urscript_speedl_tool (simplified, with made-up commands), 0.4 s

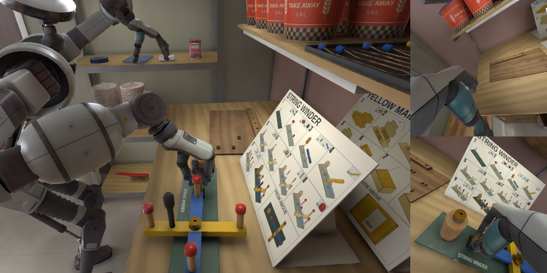R -32 443 566, 0 100 0, 100 0 -8, 7, tips 22 40 153, 23 78 154, 9 56 78. L -248 203 1147, 0 100 0, -91 0 -41, 119, tips 21 14 152, 30 -130 154, 6 -130 154. Camera 1406, -1 47 88, 100 2 0

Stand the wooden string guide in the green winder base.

right: speedl(in_tool([0.000, 0.000, -0.010, 0.00, 0.00, 0.00]), a=5)
right: rq_move(235)
right: set_thumb([0.000, -0.012, 0.002])
right: set_index([-0.002, 0.013, 0.002])
right: set_middle([0.000, 0.000, 0.000])
left: speedl(in_tool([0.000, 0.000, 0.000, 0.00, 0.00, 0.00]), a=5)
left: rq_move(0)
left: set_thumb([0.000, 0.000, 0.000])
left: set_index([0.000, 0.000, 0.000])
left: set_middle([0.000, 0.000, 0.000])
